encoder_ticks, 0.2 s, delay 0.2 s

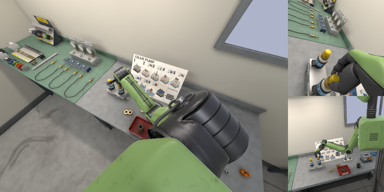R joints 19 11 95 -78 17, 582 -249 1047, 0 0 -100, 96 -29 0, 15, tips 15 31 124, 24 62 126, 6 62 125, -11 43 56. Torso joints 917. Head -43 58. Camera 101 -48 1658, 39 -36 -84, -68 -73 0
2263,2168,3130,1157,2240,15,15,31,124,24,62,126,6,62,125,-11,43,56,917,1559,2704

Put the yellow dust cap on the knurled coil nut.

2260,2168,3123,1166,2240,22,14,27,124,23,65,126,6,66,125,-11,42,56,917,1560,2704
